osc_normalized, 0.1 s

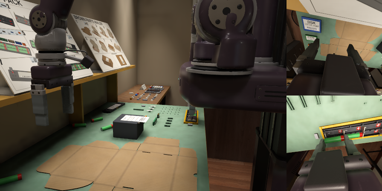R 128 -503 61, 1 1 -100, 3 -100 -1, 64. L 441 205 220, 0 0 -100, 0 -100 0, 94. Base. Camera 95 670 384, 24 -95 -21, -97 -25 1

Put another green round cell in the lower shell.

[-0.018, -0.002, -0.016, 0.000, 0.000, 0.000, -0.14, 0.000, 0.000, 0.000, 0.000, 0.000, 0.000, -1.00, 0.000, 0.000, 0.000]
